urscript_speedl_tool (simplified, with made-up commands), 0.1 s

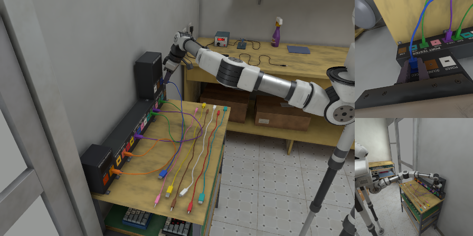R -65 571 1188, -37 92 11, -29 0 -96, 19. Base. Camera 721, -1 56 83, 100 2 0

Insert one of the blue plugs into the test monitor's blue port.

speedl(in_tool([-0.026, 0.005, 0.010, -0.05, -0.09, -0.08]), a=5)
rq_move(255)
set_base([0.000, 0.000, 0.00])
